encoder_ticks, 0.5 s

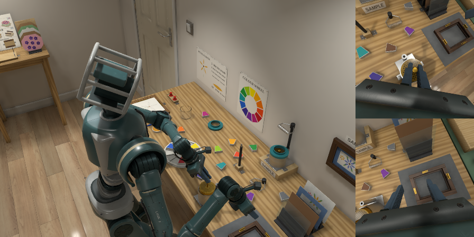R joints -7 39 28 126 -137 97 10, 392 -440 170, 51 -8 -86, -13 -99 1, 60. L joints 58 -7 -83 101 -149 87 56, 350 -197 145, 41 -37 -83, -68 -73 0, 13. Torso joints 436. Base. Camera -235 -1057 1265, 37 71 -60, 87 -48 -4
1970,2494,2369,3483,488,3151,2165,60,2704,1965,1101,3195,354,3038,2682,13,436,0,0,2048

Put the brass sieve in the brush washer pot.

1970,2494,2369,3483,488,3151,2165,60,2692,1970,1086,3183,341,3016,2683,0,435,0,0,2048
